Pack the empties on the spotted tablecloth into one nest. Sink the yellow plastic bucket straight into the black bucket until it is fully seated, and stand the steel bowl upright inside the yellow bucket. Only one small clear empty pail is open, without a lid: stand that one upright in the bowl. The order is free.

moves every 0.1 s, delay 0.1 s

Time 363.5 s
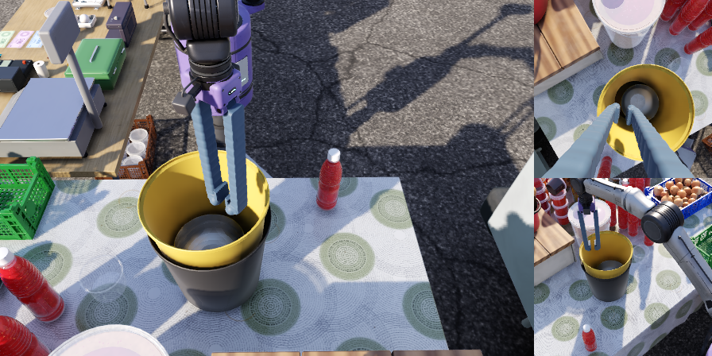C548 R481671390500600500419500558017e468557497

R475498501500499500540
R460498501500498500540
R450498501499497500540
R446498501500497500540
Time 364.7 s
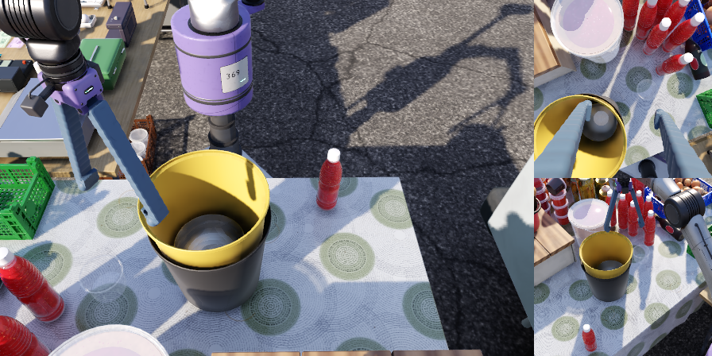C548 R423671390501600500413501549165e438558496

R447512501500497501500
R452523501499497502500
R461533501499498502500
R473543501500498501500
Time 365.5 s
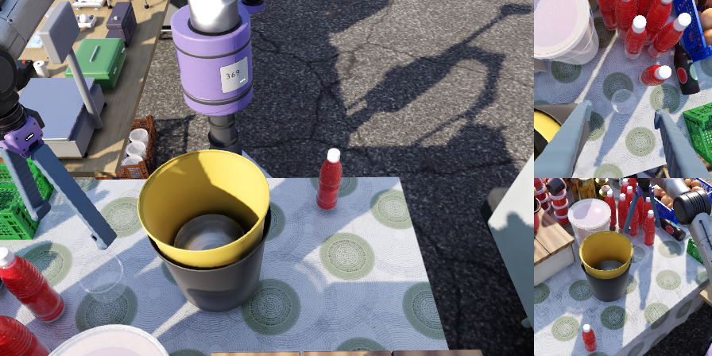C548 R392699390501600501409501541165e421571491

R499554500499497500500
R500552500499497500500
R500548501
R500539501499499501500
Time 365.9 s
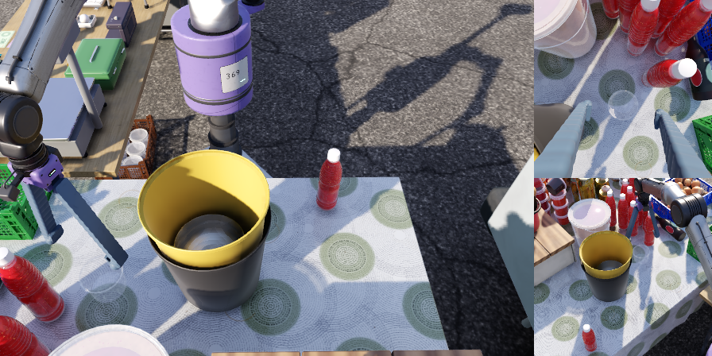C548 R392722390501600500407500537165e419579487

R500525500
R500510501
hold
R500499501
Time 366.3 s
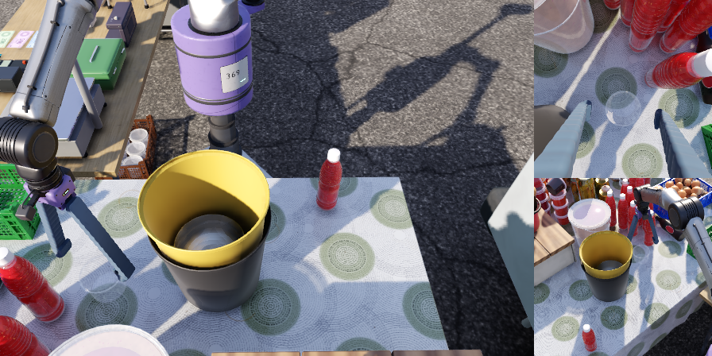C548 R392735390500600500407500536165e419584484

hold
hold
hold
R500498500
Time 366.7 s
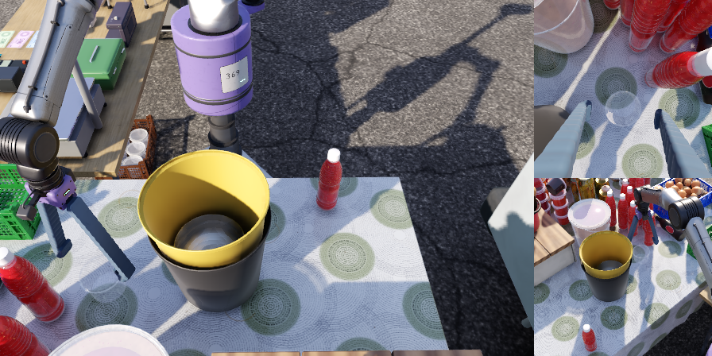C548 R392735390500600500407500536165e419583484

hold
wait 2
R499508500
R498518500
R498523500
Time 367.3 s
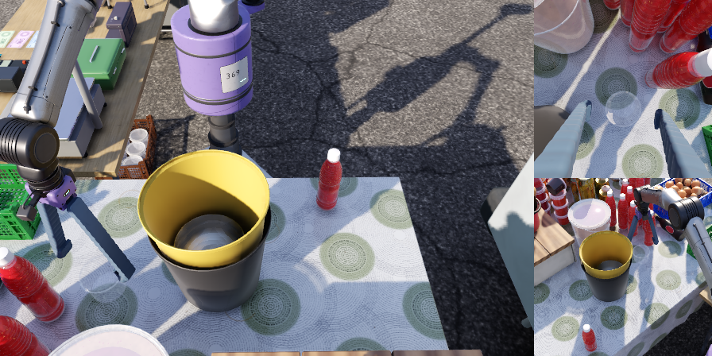C548 R392736390500600500407500536165e419585484

R499521500
R499519501
R499515501
R500507501
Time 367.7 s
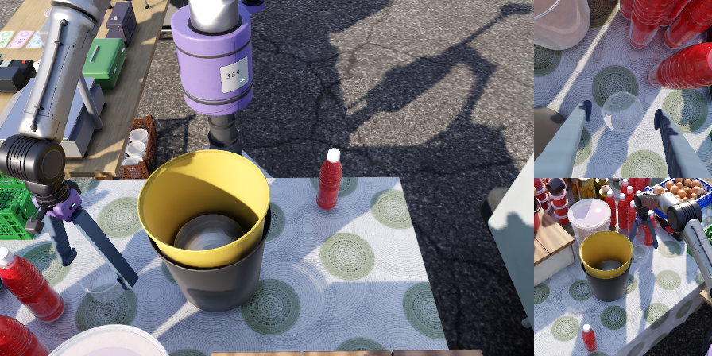C548 R392747390500600500407500536165e418591482

hold
hold
hold
R499498500500500500460
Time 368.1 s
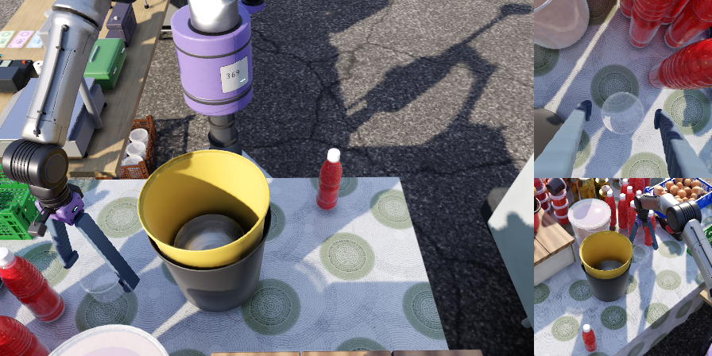C548 R392749390500600500407500536165e418591481

R499498500500500500460
R500499501500500499460
R500499501500500499464
R499499501500500500500
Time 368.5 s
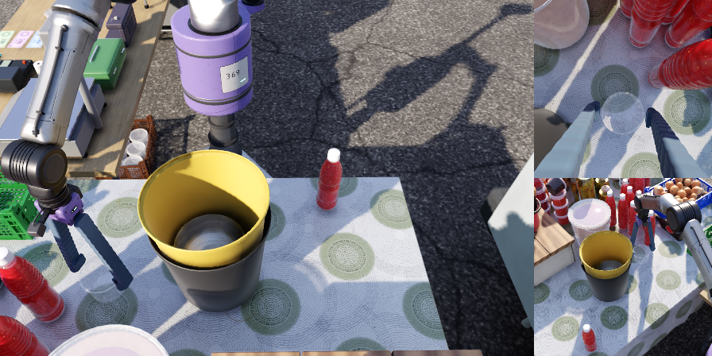C548 R392749390500600500407500536116e418592481

hold
R500494501
R500485500
R500473500
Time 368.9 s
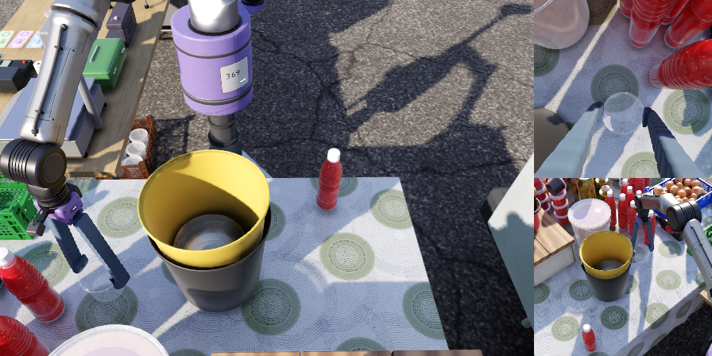C548 R392748390500600500407500536103e418591481

R500464501
R499464501
R499472501
R499483500
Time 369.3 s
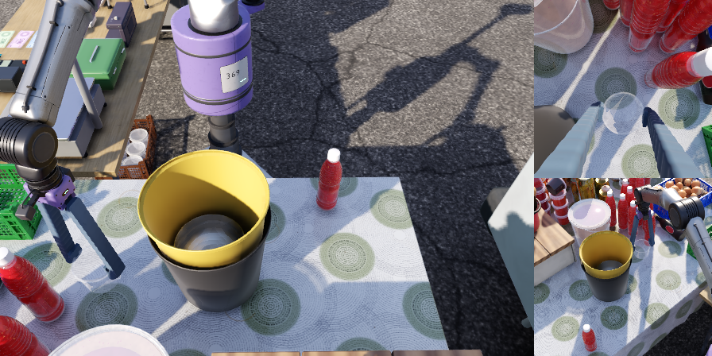C548 R392734390500600499407500536103e419584484

R500493500
R500497500
hold
hold
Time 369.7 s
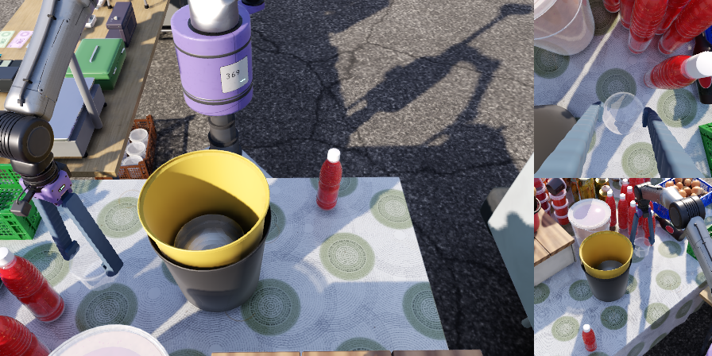C548 R392731390500600500407500536103e419582485

R500487501500499500500
R500474501500497500500
R500459501500493500500
R499451501500490500500
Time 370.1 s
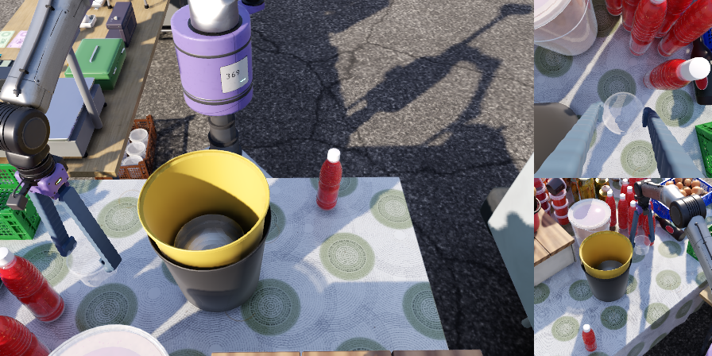C548 R392724390500600500405500533103e419580486

R499445501500488500500
R500443501500487500500
R500444501501486500500
R500445501501486500500
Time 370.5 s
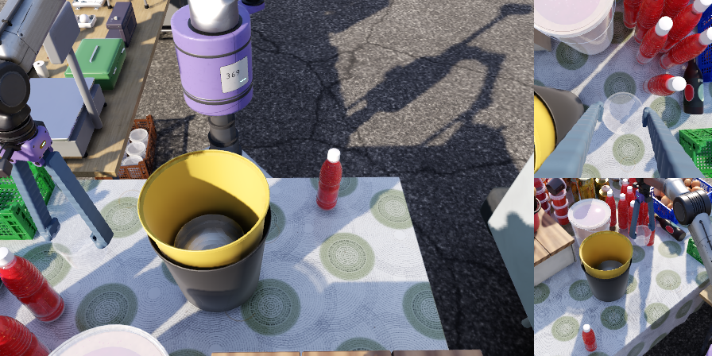C548 R392701390500600499401500515103e421570491

R502445501501486500500
R504444502501486500500
R510447502501486500500
R518450503500486500500
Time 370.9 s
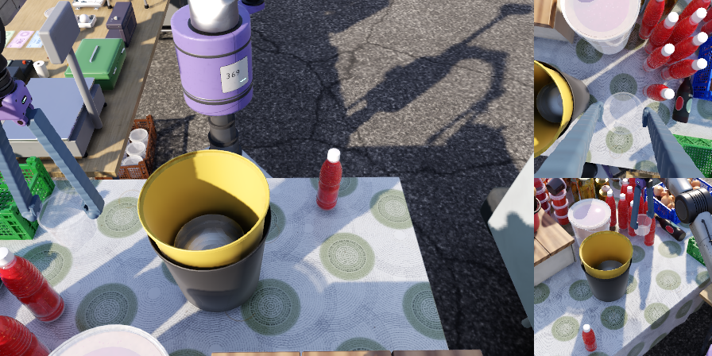C548 R393677390500600500400500493103e422565494

R528454506500486500500
R536459508501486499500
R543470508501486499500
R549479508501486500500
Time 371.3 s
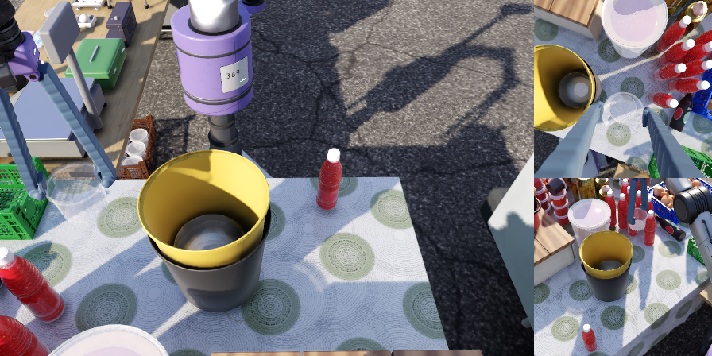C548 R406659392500600499404500472103e429558498

R552486510500486500500
R553492509500486499500
R552497510501486499500
R554498510501486499500
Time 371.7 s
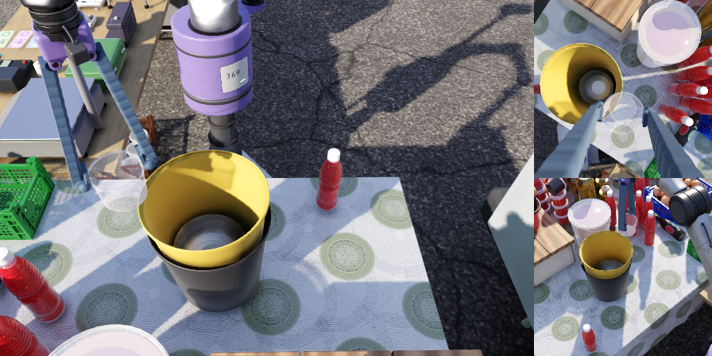C548 R429654396499600499412499452103e441549503

R555499510500486499500
R552504510500486499500
R547514509500486499500
R542526508500487499500
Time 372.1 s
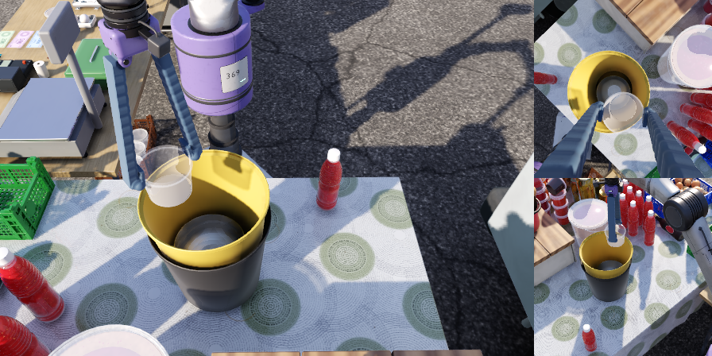C548 R452656400499600500425499434103e453543508

R530538506500487498500
R517546504500488498500
R505551502500491499500
R501553501500494499500
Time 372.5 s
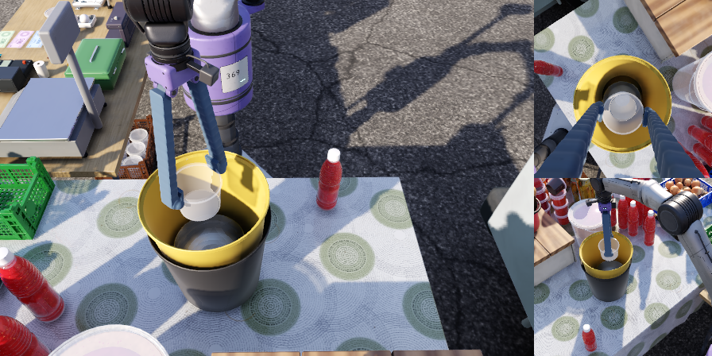C548 R464674402499600500438499421103e459543508

R500552501
R499552501
R499552501
R500551500
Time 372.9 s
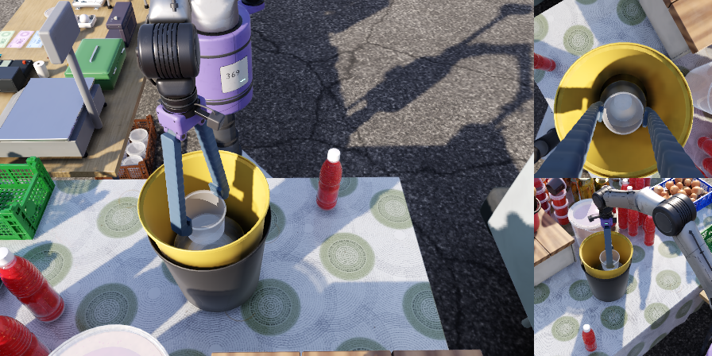C548 R464698402500600500441500419103e459550502

R500548500
R499541501
R500531501
R499522501
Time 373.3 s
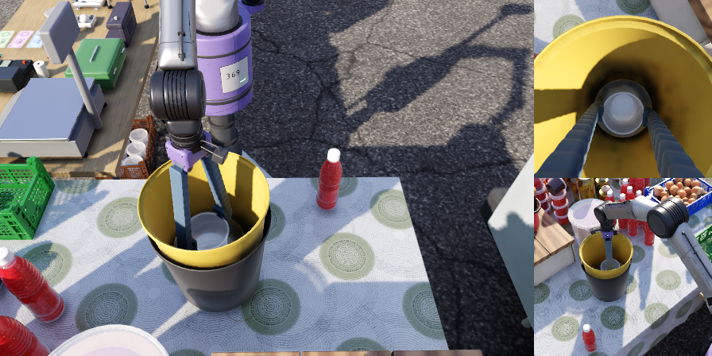C548 R464719402500600500441500419103e460558495

R499510501
R500501501
hold
hold
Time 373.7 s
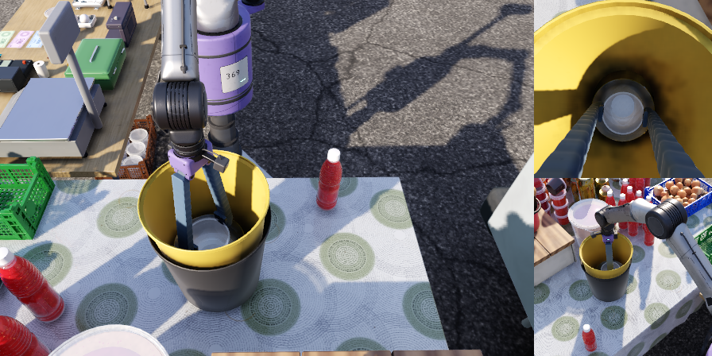C548 R464723402500600500441500419103e460560494

hold
hold
R501502500
R502506500
R502509500
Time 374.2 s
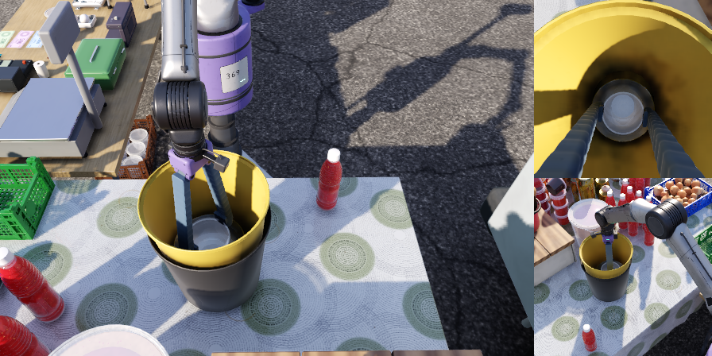C548 R464724402500600500441500419103e460560493

R501508500
R500504500
hold
hold
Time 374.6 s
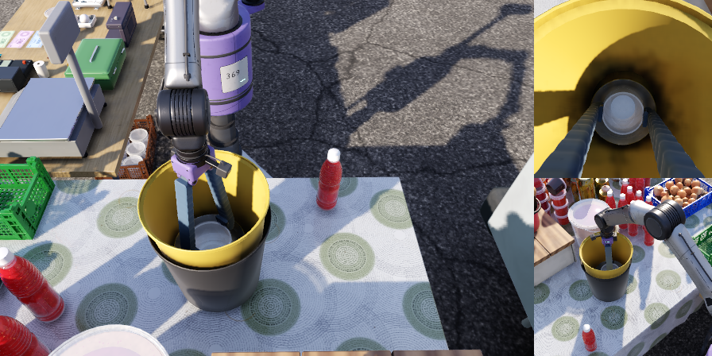C548 R465727402500600500441500419103e460562492

R499499501500500500508
R499498501
hold
R500496501
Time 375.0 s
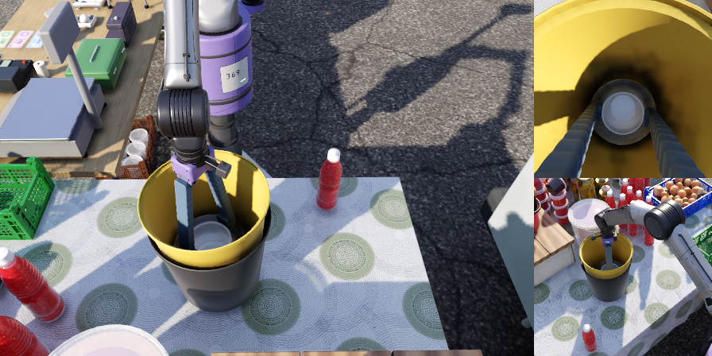C548 R465727402500600500441500419111e460562492

R500489501
R500480501
R499469501
R499461501
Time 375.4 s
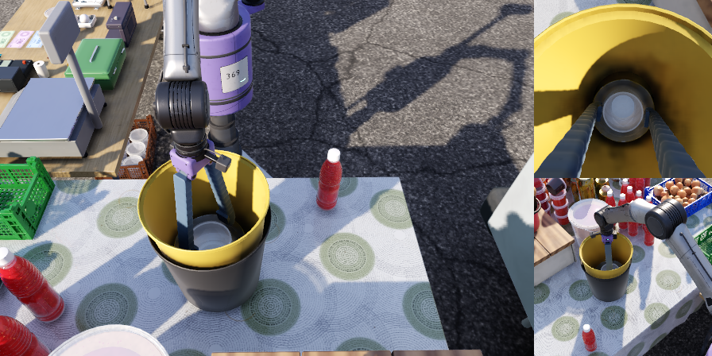C548 R465722402500600500441500419111e460560494

R499453500
R500450501
R500449501
R500449501
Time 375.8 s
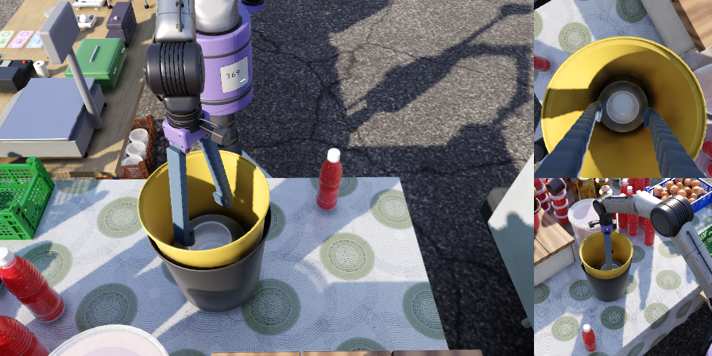C548 R465702402500600499441499419111e460552500

R499450501
R499449501
R499450501
R500450501
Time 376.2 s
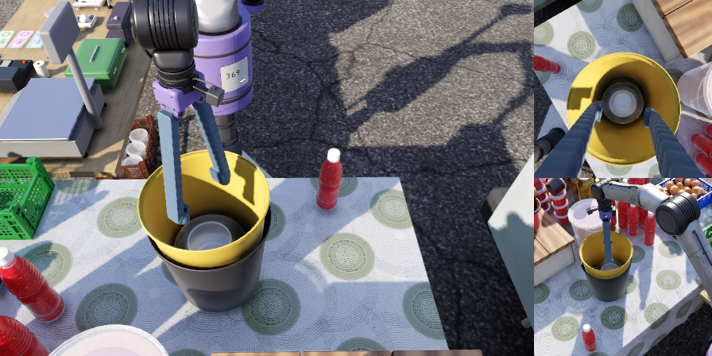C548 R465680402500600499441499419111e460545506

R500451501
R499455501
R499465501
R499477501
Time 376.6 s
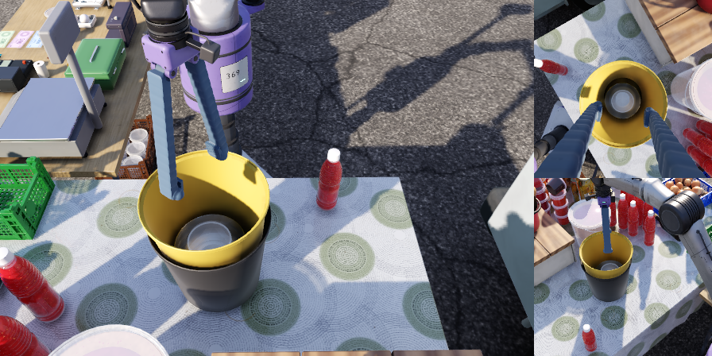C548 R465660402500600499441499419111e459542510

R500488500
hold
hold
hold
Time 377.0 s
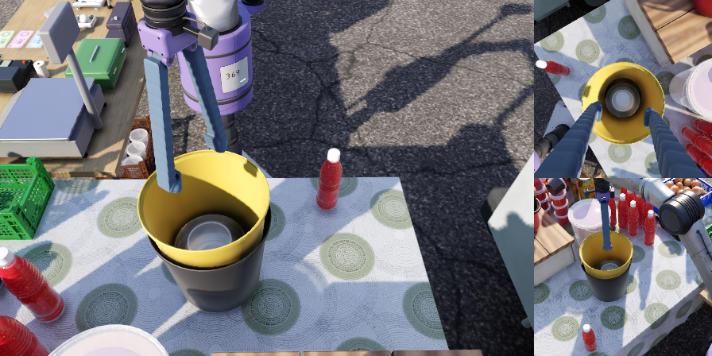C548 R465656402500600500441500419111e459542510

hold
hold
hold
hold
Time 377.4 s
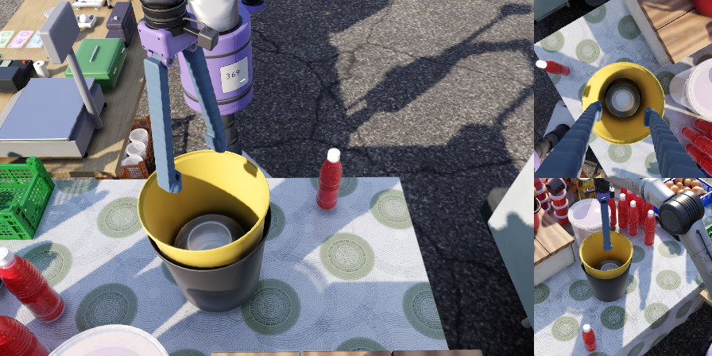C548 R465656402500600500441500419111e459542510

hold
hold
hold
hold
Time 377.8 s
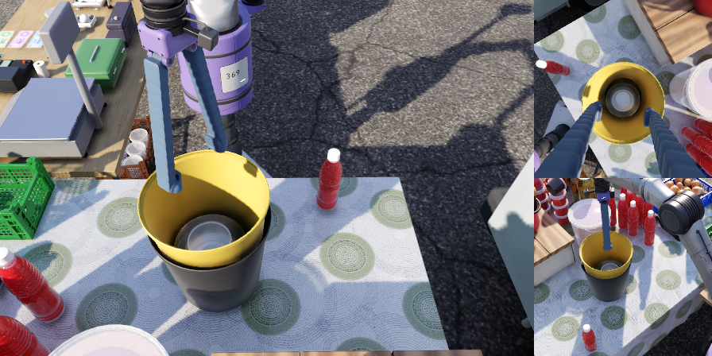C548 R465656402500600500441500419111e459542510

done
